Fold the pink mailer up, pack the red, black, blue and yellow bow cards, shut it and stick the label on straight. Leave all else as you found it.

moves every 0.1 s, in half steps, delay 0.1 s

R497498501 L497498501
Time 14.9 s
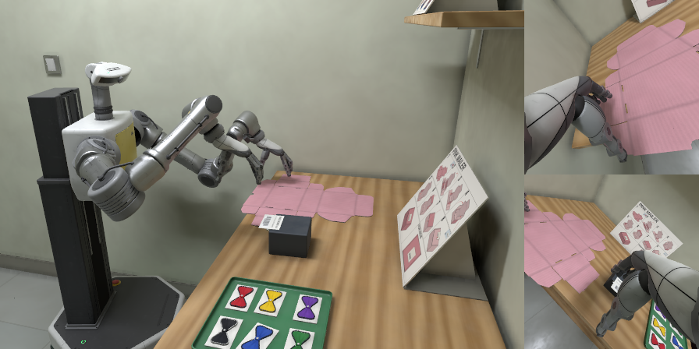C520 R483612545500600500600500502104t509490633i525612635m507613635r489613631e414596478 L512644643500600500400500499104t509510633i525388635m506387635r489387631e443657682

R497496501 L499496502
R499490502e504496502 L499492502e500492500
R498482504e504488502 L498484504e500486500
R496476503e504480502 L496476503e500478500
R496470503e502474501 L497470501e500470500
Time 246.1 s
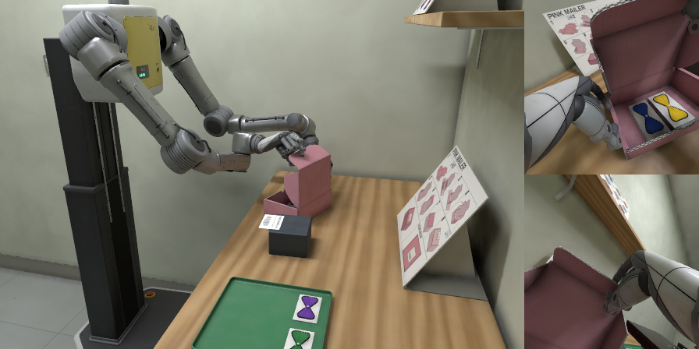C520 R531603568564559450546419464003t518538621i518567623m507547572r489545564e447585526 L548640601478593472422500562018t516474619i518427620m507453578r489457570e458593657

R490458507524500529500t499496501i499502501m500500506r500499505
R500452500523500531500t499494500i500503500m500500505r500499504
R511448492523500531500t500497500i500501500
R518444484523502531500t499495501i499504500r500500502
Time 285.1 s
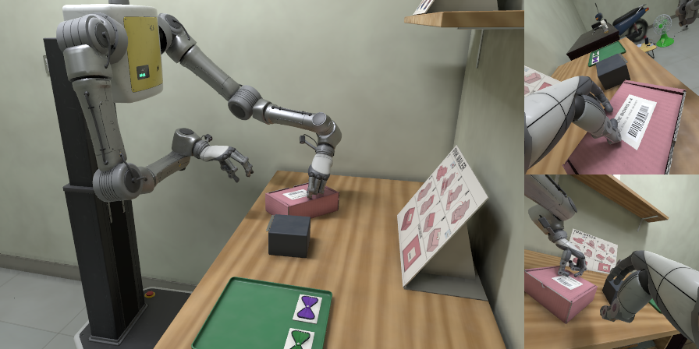C520 R485619572561579491560447441053t513516634i526585635m507586635r489543571e403603513 L540639574475597498510505599009t517467622i518431624m507453580r489456571e484573641

L476492533t500501500i500499500
L479520526t500499499i500501499
L490534511t500498499
L498526499i500501500
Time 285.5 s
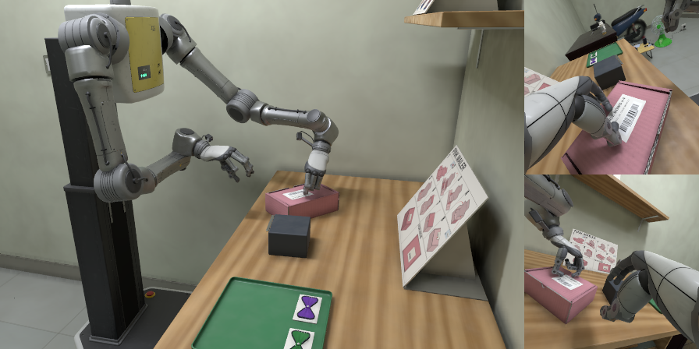C520 R484619572561579490560446441053t513516634i526585635m507586635r489543571e403602513 L537639579476597498511505599012t517469622i518430623m507453580r489456571e481576646

L498514499t500499501i500501500
L498494499t500493500i501507499m500500498r500500498
L496478505t501487497i502513495m500500496r500500497
L488476516t500501501i500498501m500500499r500500499
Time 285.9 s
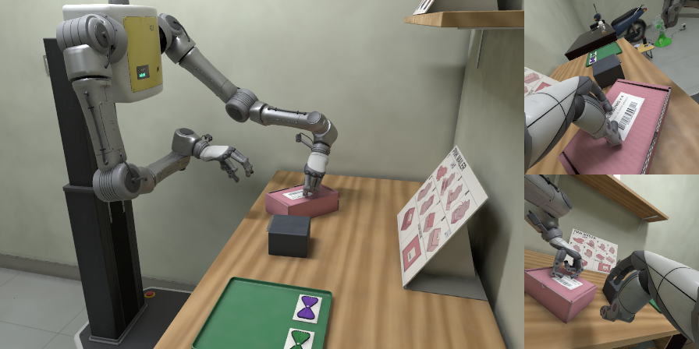C520 R485619572561579491560447441053t513516634i526585635m507586635r489543571e403603513 L537639579476597498511505599006t517465621i519434622m507453579r489456570e481576647

L479492526m500500502r500500502
L482518520
L492518507i499498501m500500502
hold
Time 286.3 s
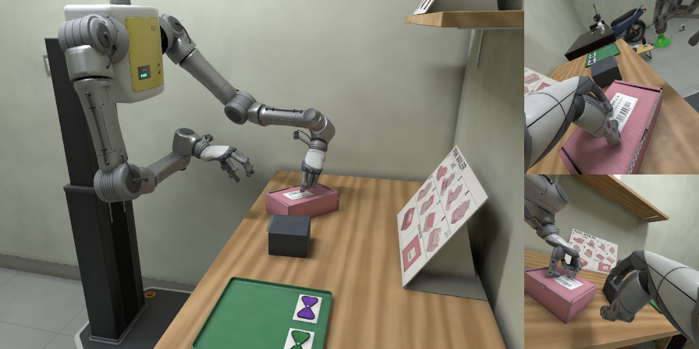C520 R484619572561579490560446441053t513516634i526585635m507586635r489543571e403602513 L535639583476597498511505599010t517468622i518430623m507453579r489456571e479578650

L499502497
hold
hold
L497498501t500500501
Li500499501
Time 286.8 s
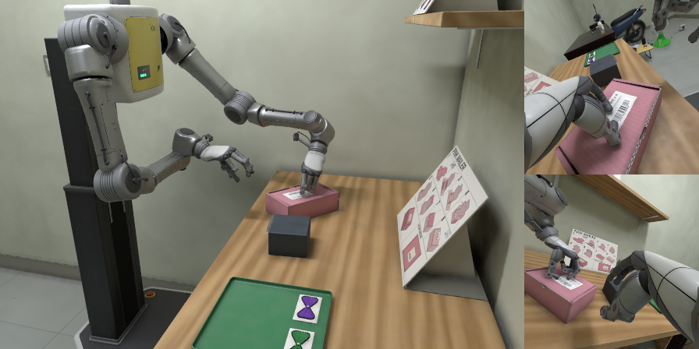C520 R485619572561579490560446441053t513516634i526585635m507586635r489543571e403602513 L535639583475597498511505599010t517468622i518431623m507453580r489456571e479578650

Lt500501501
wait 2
L498512499
L498522499
L498524499
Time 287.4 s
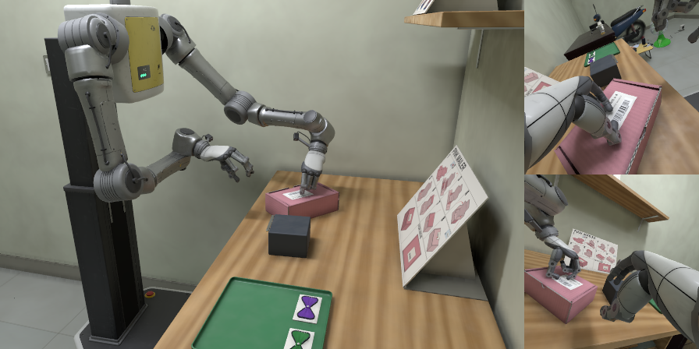C520 R484619572561579490560446441053t513516634i526585635m507586635r489543571e403602513 L535639583476597498511505599010t517468621i518431623m507453580r489456571e479578650

L498518499t500501502i499499501
L497498501
L494478499t500501503i499499502
L470476484
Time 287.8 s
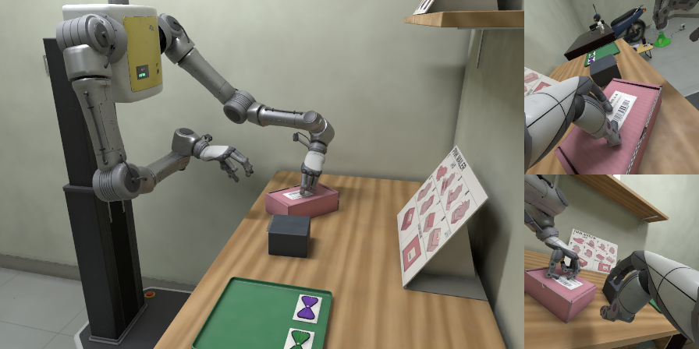C520 R485619572561579491560446441053t513516634i526585635m507586635r489543571e403603513 L535639583476597498511505599010t517468622i518430624m507453580r489456571e479578650

L445488472t500500501
L449516476t500499499i500501499
L476536491
L496532498
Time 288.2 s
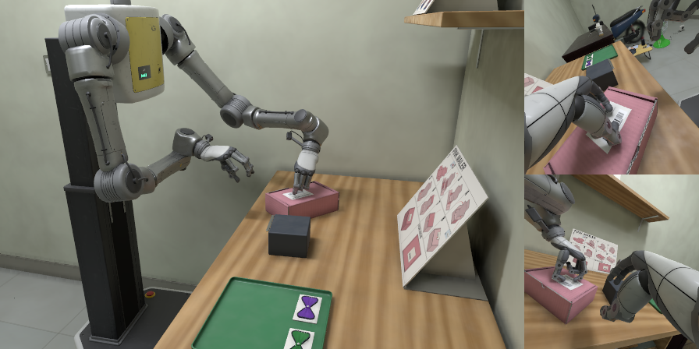C520 R484619572561579490560446441053t513516634i526585635m507586635r489543571e403602513 L527639579476597498511505599011t517468623i518430624m507453580r489456571e474582651

L500520500
L499498502
L496478500i500499502
L476476485t500500502
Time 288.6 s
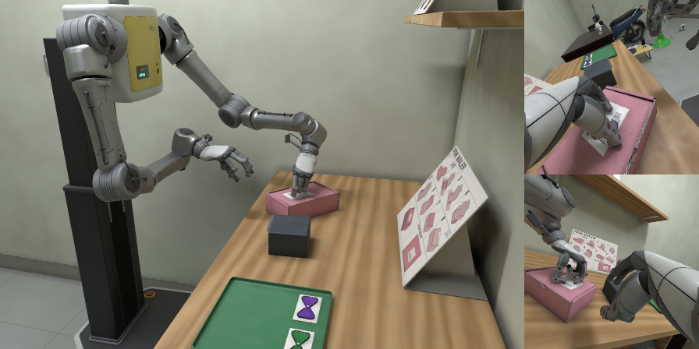C520 R485619572561579490560446441053t513516634i526585635m507586635r489543571e403602513 L527639579476597498511505599010t517468622i518430623m507453580r489456571e474583652

L457488473
L461518480t500499500i500501500
L482538492t500500499
L498532499
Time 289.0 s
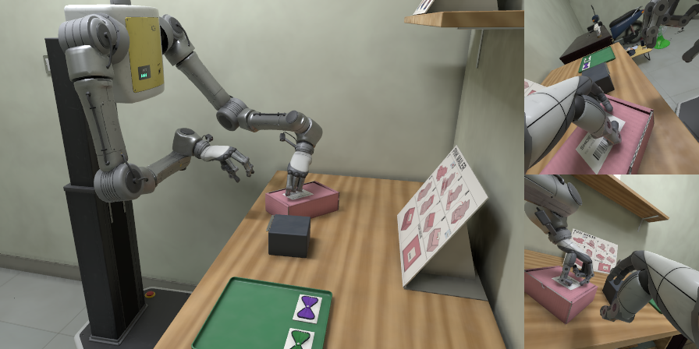C520 R484619572561579490560446441053t513516634i526585635m507586635r489543571e403602513 L522639575476597498511505599010t517468622i518430624m507453580r489456571e470585651

L500520500
L499496502t500500502i499499501
L501470503t500501502i499497501
L511440510t499502502i499497501
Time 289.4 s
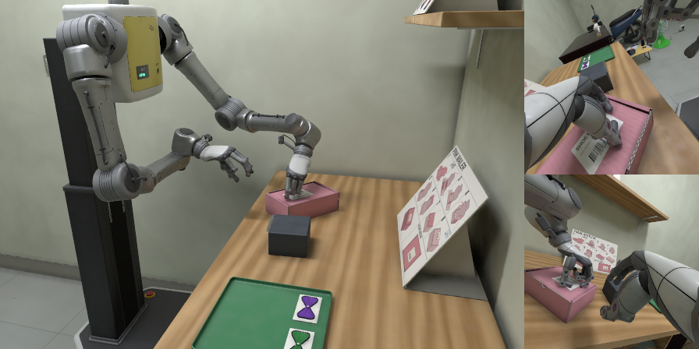C520 R485619572561579490560446441053t513516634i526585635m507586635r489543571e403603513 L522639575476597498511505599010t517468622i518430623m507453580r489456571e470585652

L522420519t500502500
L533430533t500503500i500498500
L541450539t500501500i500500499
L551462542t500504500i500497500
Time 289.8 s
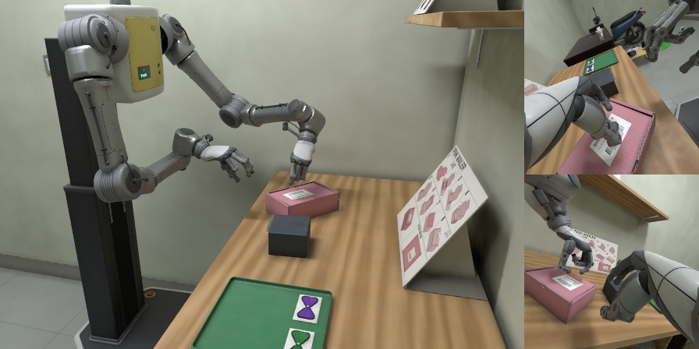C520 R484619572561579490560446441053t513516634i526585635m507586635r489543571e403602513 L527626579476597498511505599015t516471622i518427624m507453580r489456571e476580656

L551466542t500502500i500499500
L549464541t499504500i499496500
L548464540t500501500i500499500
L548464540t499504500i499496500
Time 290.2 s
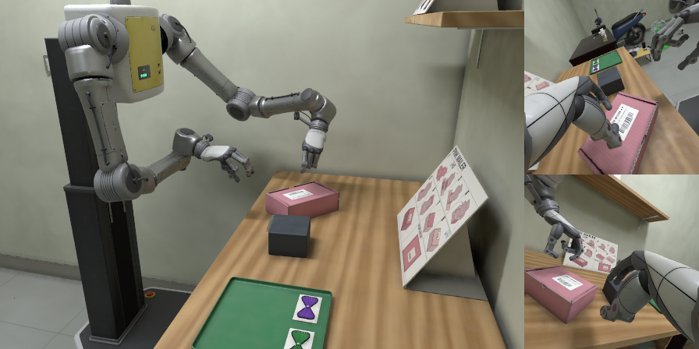C520 R485619572561579490560446441053t513516634i526585635m507586635r489543571e403602513 L538619588475597498511505599019t516474622i517424624m507453580r489456571e482574658

L549464541t500501500i500499500
L548464540t499504500i499496500
L549464541t500501500i500499500
L549464543t499504500i499496500
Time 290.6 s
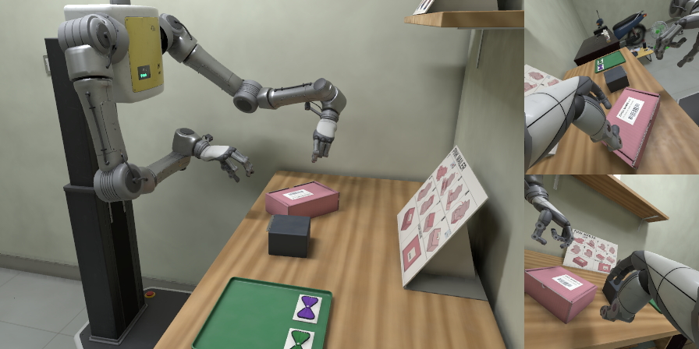C520 R485619572561579490560446441053t513516634i526585635m507586635r489543571e403602513 L548612596475597497511505599024t515477622i517421624m507453580r489456571e489565659

L544466538t499507503i500494503
L527476523
L509488509
Li500499500
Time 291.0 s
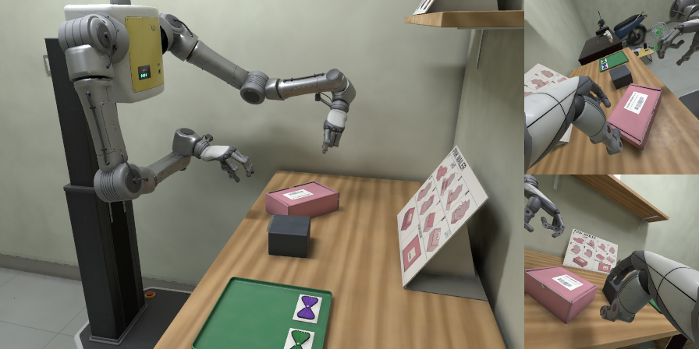C520 R485619572561579490560446441053t513516634i526585635m507586635r489543571e403602513 L556607603475597497511505599033t514484625i517415627m507453580r489456571e493559659

hold
hold
hold
hold
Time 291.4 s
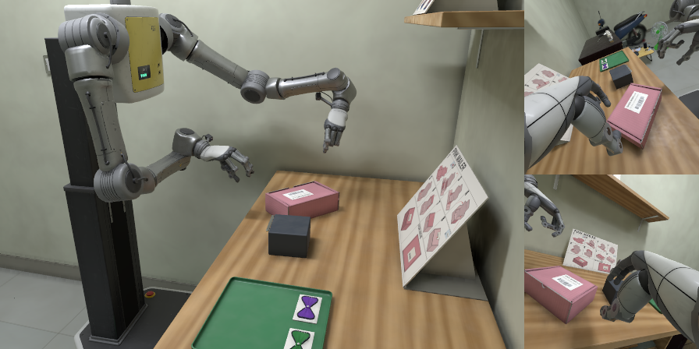C520 R485619572561579490560446441053t513516634i526585635m507586635r489543571e403602513 L556606603475597498511505599034t514484625i517415626m507453580r489456571e493559659

hold
hold
hold
hold
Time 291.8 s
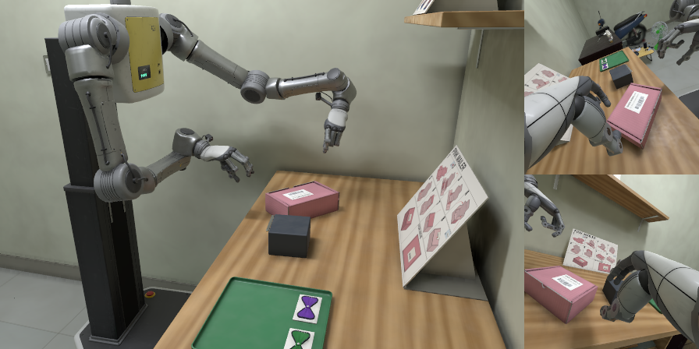C520 R485619572561579490560446441053t513516634i526585635m507586635r489543571e403602513 L556607603475597498511505599034t514484625i517415626m507453580r489456571e493559659

hold
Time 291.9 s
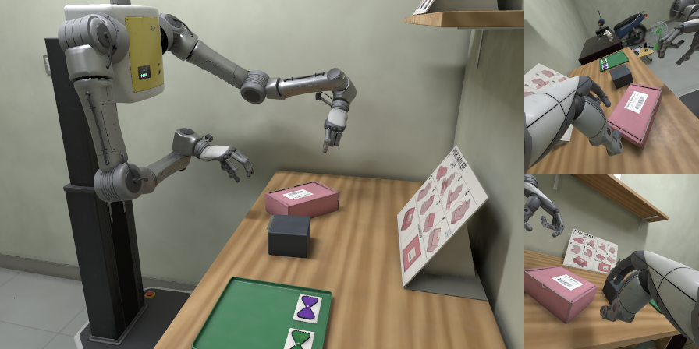C520 R485619572561579490560446441053t513516634i526585635m507586635r489543571e403602513 L556607603475597498511505599034t514484625i517415626m507453580r489456571e493559659

hold
hold
L496498498
done
